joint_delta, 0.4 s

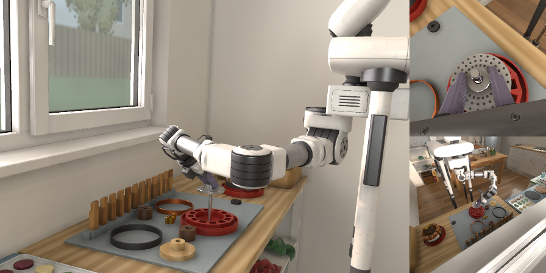R joints -74 87 89 114 48 85 81, 594 -2 158, -36 -61 -71, -87 50 1, 32. Torso joints 663. Base. Camera 147 1206 494, 36 -92 -14, -93 -37 5

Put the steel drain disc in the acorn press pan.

R499495506500506498503468 B500500500
